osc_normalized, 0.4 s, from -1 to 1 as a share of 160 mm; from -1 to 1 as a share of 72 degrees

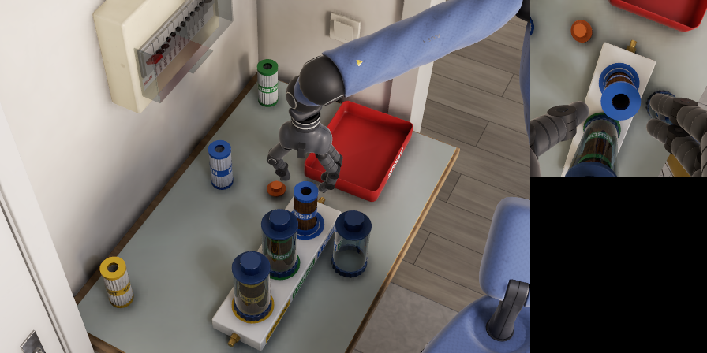R 633 -35 1076, 0 -2 -100, -71 -70 1, 65, tips 0 -44 176, 15 44 178, -15 43 178. Camera -287 648 2472, 54 -34 -77, -55 -84 -1

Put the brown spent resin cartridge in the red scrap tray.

[-0.016, 0.005, -0.038, 0.006, -0.001, -0.055, 0.13, 0.000, 0.000, 0.000, 0.000, 0.000, 0.000, 0.000, 0.000, 0.000]
